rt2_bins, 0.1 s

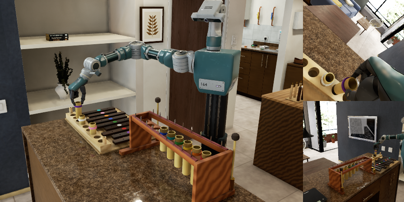R 385 -638 146, 0 -1 -100, 92 -39 0, 15, tips 15 25 124, 15 67 125, 7 44 66, -9 41 58, -21 40 53. Base. Camera 1519 431 663, -83 -45 -32, -48 88 1

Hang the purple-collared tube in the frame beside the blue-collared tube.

0 128 128 128 128 128 128 254 128 128 128 128 128 128 128 128 127 128 129 127 128 128 128 128 128 128
